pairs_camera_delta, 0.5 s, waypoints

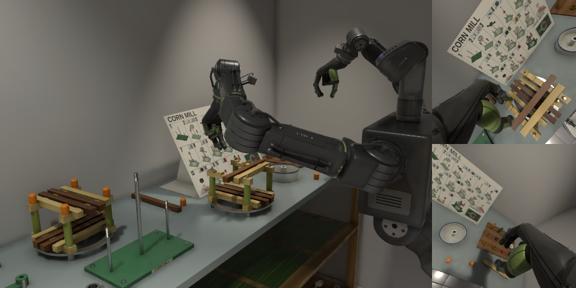R 411 -188 1588, 3 97 26, -73 -16 67, 33, tips 15 23 125, 24 70 125, 6 70 125, -10 41 66, -21 39 59. L 31 -1 1294, 23 97 -6, 55 -18 -81, 32, tips 15 -23 125, 23 -70 126, 7 -71 125, -10 -41 65, -22 -39 60. Base. Camera 545, -2 -97 -26

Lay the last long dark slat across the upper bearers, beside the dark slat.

R: position x=+0 y=+0 z=+0 grip=+1 thumb thumb_x=+0 thumb_y=+0 thumb_z=-1 index index_x=+0 index_y=+0 index_z=+0 middle middle_x=+0 middle_y=+0 middle_z=+0 ring ring_x=+0 ring_y=+0 ring_z=+0 little little_x=+0 little_y=+0 little_z=+0 | L: position x=-16 y=-6 z=-8 rotation rx=+0.0 ry=+3.9 rz=+1.0 grip=+1 thumb thumb_x=+0 thumb_y=+0 thumb_z=+0 index index_x=+0 index_y=+0 index_z=+0 middle middle_x=+0 middle_y=+0 middle_z=+0 ring ring_x=+0 ring_y=+0 ring_z=+0 little little_x=+0 little_y=+0 little_z=+0
